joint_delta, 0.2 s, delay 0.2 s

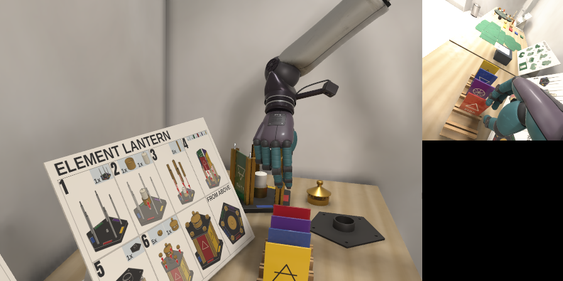R joints 6 26 -4 107 46 66 -118, 439 58 977, -12 6 -99, 12 99 5, 16, tips 15 31 124, 24 62 125, 6 63 125, -10 40 66, -22 39 60. Torso joints 685. Base. Camera 432 821 1255, 20 -94 -26, -98 -21 3

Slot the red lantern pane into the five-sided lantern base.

R452509507504491508511501t500500500i500501500m500500500r500500500l500500500
